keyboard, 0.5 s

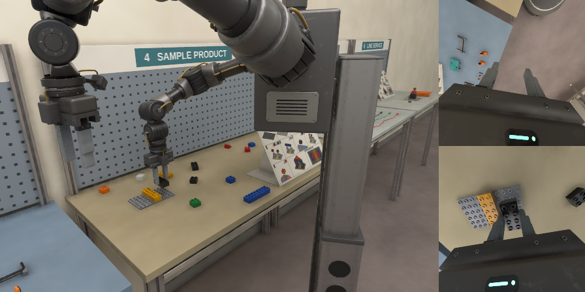R -251 511 1086, 0 100 0, 71 -1 70, 31. L -276 196 525, 0 100 0, 83 0 -56, 54. Base. Camera 575, -1 32 95, 100 3 0

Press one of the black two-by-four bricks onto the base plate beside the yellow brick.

R> a2 f24 s1 x31
